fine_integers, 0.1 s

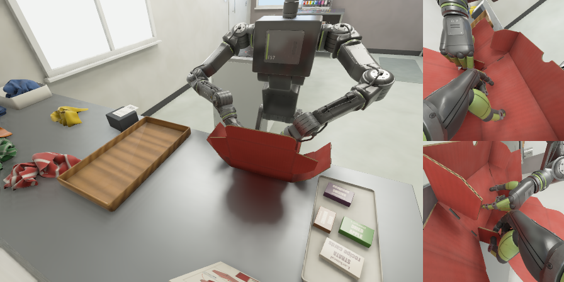R 574 -63 911, 59 -5 -80, 6 100 -2, 0, tips 16 36 106, 19 50 108, 7 45 63, -10 42 56, -22 41 51. L 531 52 877, 0 -1 -100, -11 99 -1, 46, tips 16 -5 124, 16 -88 126, 6 -44 73, -10 -40 65, -21 -39 58. Base. Camera 1168 132 1450, -71 -36 -60, -41 91 -6
57399,-6290,91148,694,25053,-531,0,1638,3622,10624,1929,5015,10784,655,4483,6342,-1013,4184,5642,-2160,4142,5098,53097,5173,87681,-1793,31337,-143,4561,1631,-527,12403,1566,-8806,12568,600,-4368,7276,-970,-3992,6491,-2137,-3947,5816,0,0,0

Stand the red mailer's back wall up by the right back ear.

56447,-6408,89160,603,25235,-569,0,1954,5083,9736,2269,3638,9745,653,4485,6300,-1009,4238,5582,-2113,4121,5147,52971,5433,86321,-1792,31386,-42,4829,1499,-440,12432,1513,-8977,12566,602,-4370,7259,-975,-3986,6497,-2113,-3949,5820,0,4,7
